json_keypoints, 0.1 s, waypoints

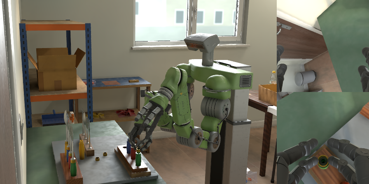R 493 239 153, 46 52 -72, 75 -66 0, 15, tips 18 -15 147, 18 15 146, -18 16 147, -18 -16 147. L 543 469 321, 66 33 -68, -29 -72 -63, 126, tips 18 74 147, 18 -74 147, -18 -74 147, -18 74 147. Base. Camera 922 1658 745, -28 -93 -22, -96 29 1
{"right": {"points": [438.6, 176.3, 239.1, 480.2, 250.4, 152.6, 506.3, 227.6, 152.6], "thumb": [18.4, -15.3, 146.9], "index": [18.4, 15.4, 146.3], "middle": [-18.4, 16.2, 147.0], "ring": [-18.4, -16.4, 147.1]}, "left": {"points": [463.9, 429.7, 402.1, 521.7, 415.9, 274.9, 563.8, 521.7, 366.4], "thumb": [18.4, 74.0, 146.6], "index": [18.4, -74.1, 146.5], "middle": [-18.4, -74.1, 146.5], "ring": [-18.4, 74.1, 146.5]}, "base": [0.0, 0.0, 0.000]}

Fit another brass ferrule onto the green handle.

{"right": {"points": [438.0, 176.9, 233.9, 480.8, 250.7, 147.7, 506.7, 227.7, 147.8], "thumb": [18.4, -15.5, 147.0], "index": [18.4, 15.2, 147.2], "middle": [-18.4, 9.2, 144.0], "ring": [-18.4, -9.4, 144.6]}, "left": {"points": [463.1, 430.0, 402.7, 520.4, 415.9, 275.2, 563.6, 521.3, 366.7]}, "base": [-0.2, 0.1, 0.000]}
